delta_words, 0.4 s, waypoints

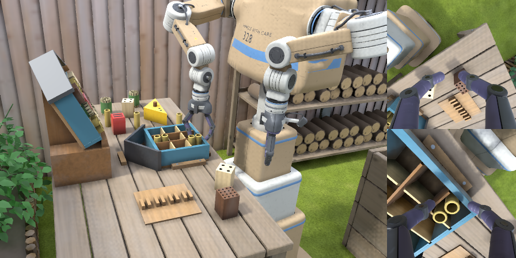R 44 626 1240, 0 100 -1, 92 -1 -40, 53, tips 0 -35 146, 0 35 146. L 235 525 913, -1 100 0, -17 0 -98, 22, tips 0 20 146, 0 -19 147. Base. Camera 715, 2 44 90, 100 -4 0

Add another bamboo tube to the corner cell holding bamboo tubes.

R left 22 up 28 away 57 ccw 8 open 1t500500500i500500500 L right 0t500500500i500500500 B500500500
